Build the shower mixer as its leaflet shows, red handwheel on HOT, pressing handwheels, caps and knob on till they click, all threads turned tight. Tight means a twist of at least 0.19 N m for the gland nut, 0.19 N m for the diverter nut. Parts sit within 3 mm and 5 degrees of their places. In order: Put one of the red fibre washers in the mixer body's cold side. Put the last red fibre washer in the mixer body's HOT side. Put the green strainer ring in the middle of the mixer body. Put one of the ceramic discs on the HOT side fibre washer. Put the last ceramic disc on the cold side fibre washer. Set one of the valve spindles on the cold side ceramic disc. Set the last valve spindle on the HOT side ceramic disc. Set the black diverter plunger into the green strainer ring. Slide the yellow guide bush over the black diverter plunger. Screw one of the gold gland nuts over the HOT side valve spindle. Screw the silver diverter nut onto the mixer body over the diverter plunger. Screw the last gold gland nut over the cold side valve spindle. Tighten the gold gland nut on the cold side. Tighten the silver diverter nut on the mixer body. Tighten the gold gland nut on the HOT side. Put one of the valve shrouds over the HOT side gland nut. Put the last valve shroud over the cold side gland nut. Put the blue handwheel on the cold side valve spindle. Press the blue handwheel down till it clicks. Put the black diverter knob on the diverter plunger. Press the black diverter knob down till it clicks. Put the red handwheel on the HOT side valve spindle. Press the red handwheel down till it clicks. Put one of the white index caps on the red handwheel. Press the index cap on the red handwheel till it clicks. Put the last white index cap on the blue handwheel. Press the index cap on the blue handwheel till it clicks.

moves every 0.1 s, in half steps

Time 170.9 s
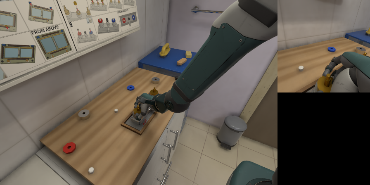C538 R495612358443582499497500600020t516522607i520569609m506546563e556495295

R509504501
Rt508524490i502478485
R509504501t506521492i501479486
Rt501508498i501491496
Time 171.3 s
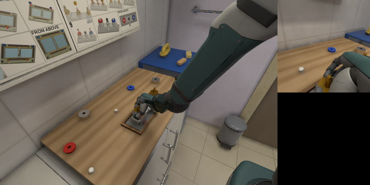C538 R494612358442582499498499600015t524527606i519567608m506545563e556495295

Rt492495501i501503501
Rt490491502i498507502m500501500
Rt492490501i499508501
Rt493490502i499511499m500499504
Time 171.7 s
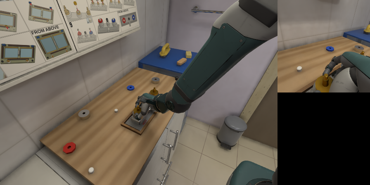C538 R496612358442582499499500600024t521520608i520571609m507546563e556495295

Rt494493501i497510498m500498507
Rt497499499i496505499m500499506
R498498499t499502498i497500499m500500504
R497488498m500500504
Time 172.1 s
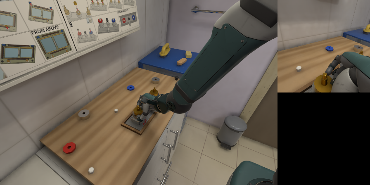C538 R497612358442581500500500600033t515515607i517580608m507544568e557495295

R496470500i499498500m500500505
R499444502t501501500m500499506
R500426500m500500503
R501430498
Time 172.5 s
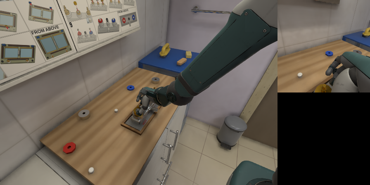C538 R496602358442581500500500600030t516516607i516578607m507543575e562492287

R501446498
R500470500
hold
hold
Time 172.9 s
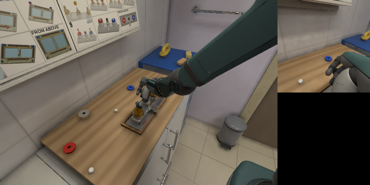C538 R496595358442581500500500600030t516516607i516578607m507544574e567490282

R498500499
hold
Rt500499502i500502504m500500502
Rt501493511i501510513m499502518
Rt503483515i503520516m498517538
Rt499476513i507523511m499550546
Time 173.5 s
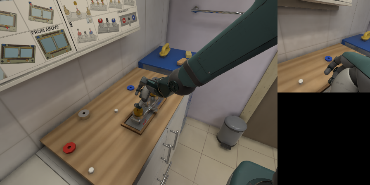C538 R496595358442581500500500600043t517509617i516589620m505545593e567490282

Rt500479506i507516504m501555533
Rt499488502m502542514
Rt499495500i502502500m502523501
hold
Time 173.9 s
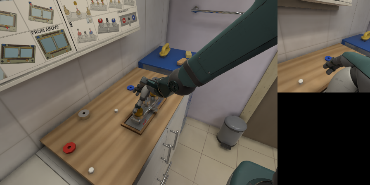C538 R496595358442581500500500600096t517489623i523605624m506601626e567490282

Rm500505499
Rt499503501i500496501m500497500
R489502503502496497500t499515501i500484501m500488500
R477506507501492494500m500488500
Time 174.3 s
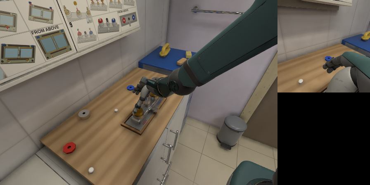C538 R496595358442582499499500600093t515493624i523600625m507601625e566490282

R458512512501484487500t500512500i500487500m500488500
R441516517501478482500t500507499m500495500
R430520517503474479500i500497500m500495500
R425522516505472480500t500502500m500499500
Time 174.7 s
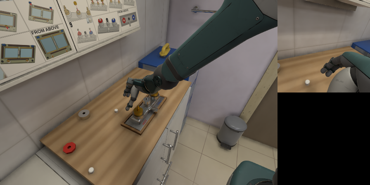C538 R485599361453588493485500599068t515506624i523587625m507591625e559493289

R423520513507470481500t500506500i500497500m500497500
R424520511507470481500t500501500i500499500m500497500
R425520509507468481500
R426520507508468482500t500498500
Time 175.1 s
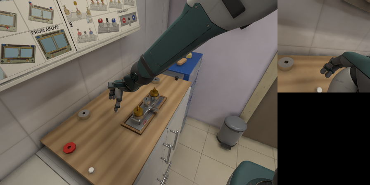C538 R471603363468594488463499593063t515509624i523586625m506587625e549498297

R427518506510468483500
R426518503511468486500
R427518501511468486500
R429518498511468486500
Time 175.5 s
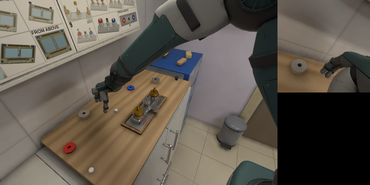C538 R456607365483598490443499582064t515508624i523586625m506587625e538504302

R432518497513468487500
R430518496514468488500
R433518495513470489500
R437516493512472491500
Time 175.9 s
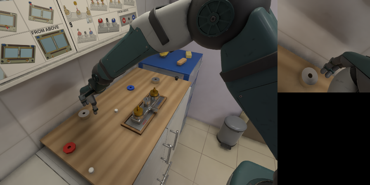C538 R444610364493600495427498569064t515508624i523586625m506587625e529512305

R451514492511478493500
R466510494508484495500
R481504496
R492500498502498501500
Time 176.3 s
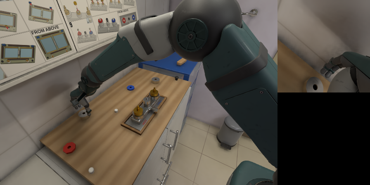C538 R436613364498600501418498558064t515508624i523586625m507587625e524516306

hold
hold
R496510502
R494518506
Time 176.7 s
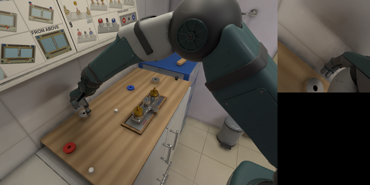C538 R435613364498600501418497557064t515508624i523586625m507587625e524516306

R496528507
R496532507
R498530503
R499520502
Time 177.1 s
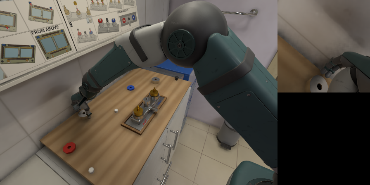C538 R434619365498600501418497557064t515508624i523586625m507587625e522520308

R501512498
hold
hold
Rt500506500i500495500m500495500
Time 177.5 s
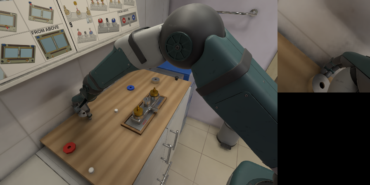C538 R435621365498600501418497557064t515508624i523586625m506587625e521520308

hold
Ri500495500m500495500
Rt500504500i501495500m500495500
Rt500504500i501495500m500495500
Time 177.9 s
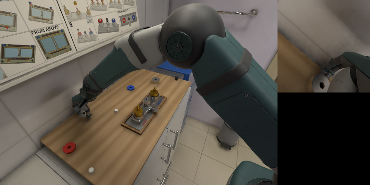C538 R435621365498600502418497557052t515513624i523580625m506581625e521520308

Rt500504500i500495500m500495500
Rt500504500i500495500m500495500
Rt500499500i499500500m500495500
Rt500502500i500499500m500499500
Rt500509499i499497500m500497499
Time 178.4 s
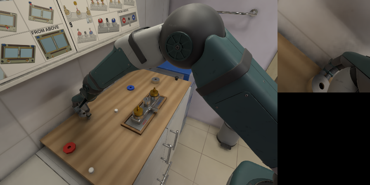C538 R435621365498600502418497557046t515514624i524576625m506575626e521520308

Rt501516498i500493499m500495498
Rt501517498i499493499m500493498
Ri499491499m500491498
Rt501516497
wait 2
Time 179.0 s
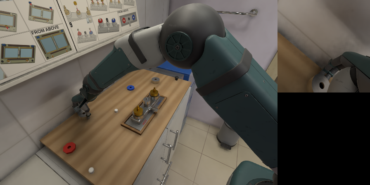C538 R435621365498600501418497558043t516517624i524575626m506575625e521520308

R502490501
R506478501
R528472503500504500500
R551472504500506500500
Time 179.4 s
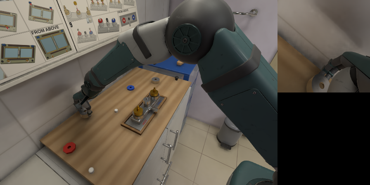C538 R438617365498600502419497559043t516517624i524575626m506575625e524518308

R576468505500508500500
R590464505500510500500
R598460502498512499500
R599460501498512499500
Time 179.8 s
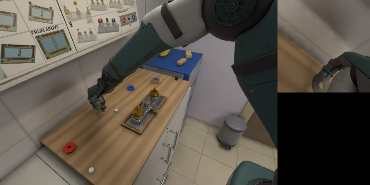C538 R454611366497600502423497564043t516517624i524575626m506575625e535507304

R600458499498512499500
R601458495499512497500
R600458492499512497500
R600458487500512500500
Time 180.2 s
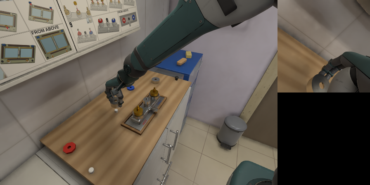C538 R474602365498600502429497570043t516517624i524575626m506575625e549498297

R600458485500512500500
R597458481498512499500
R591460479499512497500
R582464479499512497500
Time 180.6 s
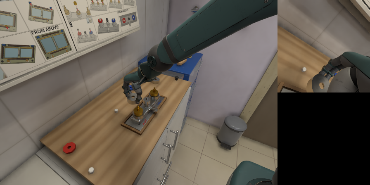C538 R495593361498600502436497577043t516517624i524575626m506575625e562491286

R560472485
R541482489498506499500
R521490496
hold
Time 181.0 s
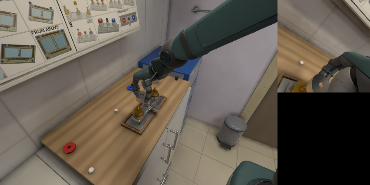C538 R502589359498600502439497579043t516517624i524575626m506575625e569490279

R502500501
hold
R498502499
R490512497500498500500
R480526495500496500500
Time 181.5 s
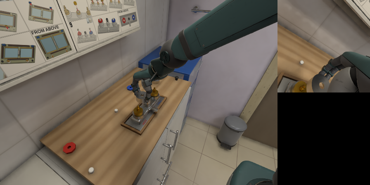C538 R502590358498600502438498579043t516517624i524575626m506575625e569490279

R475540495500494500500
R478550494500494500500
R487552495
R495550497
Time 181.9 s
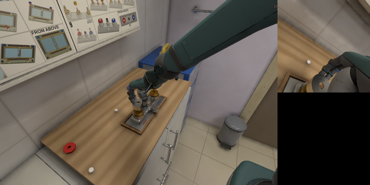C538 R498599358499600502436498577043t516517624i524575626m506575625e563491285

R498538499
R498524499
R498510499
hold
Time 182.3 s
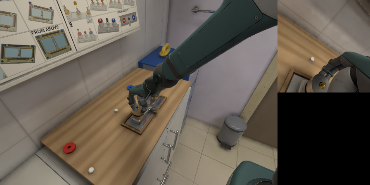C538 R498605357498600502436498577043t516517624i524575626m506575625e560492288

hold
hold
R500504500
R500510500
R500512500
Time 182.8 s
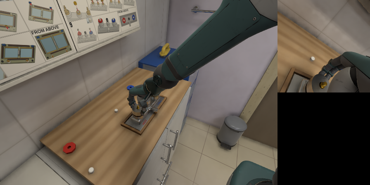C538 R498606357498600502436498577043t516517624i524575626m506575625e560492289

R500510500t500512498i499493499m500494499
Rt500504500i500498500m500498500
Rt500499500i500501500m500501500
R500500500t500497500i500503500m500503500
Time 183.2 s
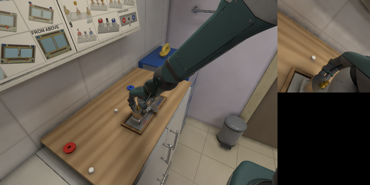C538 R498608358498600502436498577045t515516625i524576626m506576626e559493290

Rt500496500i500505500m500505500
hold
Rt500498500
hold
Rt500501500
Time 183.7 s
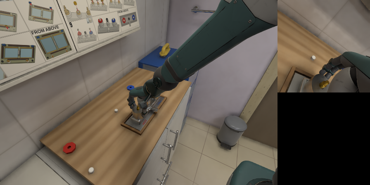C538 R498608358498600502436498577053t515512625i524580626m506581626e559493290

hold
hold
R500482500t500494500i500506500m500506500
R500464504t500494500
R500440519500502500500
